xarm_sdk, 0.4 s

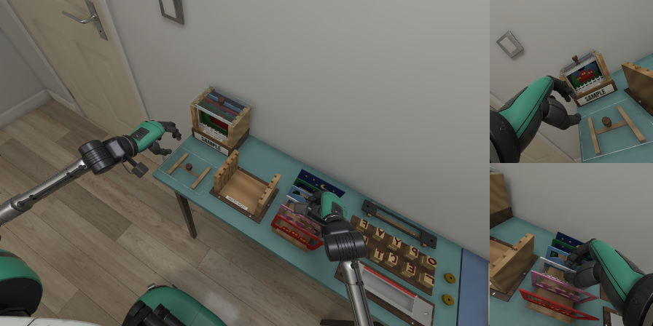R 586 -155 110, 13 29 -95, 99 -2 13, 10, tips 15 34 125, 24 59 126, 6 59 125, -10 40 66, -22 39 60. L 528 290 130, 46 -13 -88, -89 -7 -46, 34, tips 15 -23 125, 24 -71 125, 6 -72 125, -10 -40 66, -21 -39 59. Base. Camera 243 -86 726, 50 22 -84, 52 -85 9
right.set_servo_cartesian([585.8, -155.3, 110.3, 172.4, -17.0, 91.1])
right.set_gripper_position(85)
right.move_thumb(15.2, 34.2, 124.6)
right.move_index(23.9, 58.7, 125.7)
right.move_middle(6.0, 58.9, 125.1)
right.move_ring(-9.6, 39.9, 65.8)
right.move_little(-21.6, 39.1, 59.7)
left.set_servo_cartesian([527.5, 290.5, 129.7, -152.3, -8.3, -89.8])
left.set_gripper_position(299)
left.move_thumb(15.1, -22.6, 124.9)
left.move_index(23.8, -71.1, 125.1)
left.move_middle(6.0, -71.8, 124.9)
left.move_ring(-9.8, -39.9, 66.3)
left.move_little(-21.0, -39.5, 59.2)
base.move(0.0, 0.0, 0.0)

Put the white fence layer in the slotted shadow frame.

right.set_servo_cartesian([586.3, -155.0, 109.8, 172.4, -17.0, 91.1])
right.set_gripper_position(0)
right.move_thumb(15.2, 40.2, 124.6)
right.move_index(23.9, 52.7, 125.7)
right.move_middle(6.0, 53.9, 125.1)
right.move_ring(-10.5, 40.0, 65.8)
right.move_little(-21.8, 39.1, 59.5)
left.set_servo_cartesian([527.5, 290.5, 129.8, -152.3, -8.4, -89.8])
left.move_thumb(15.1, -23.5, 124.2)
left.move_middle(5.9, -71.9, 124.8)
left.move_ring(-10.7, -40.0, 65.9)
left.move_little(-20.6, -39.5, 59.1)
base.move(0.0, 0.1, 0.0)
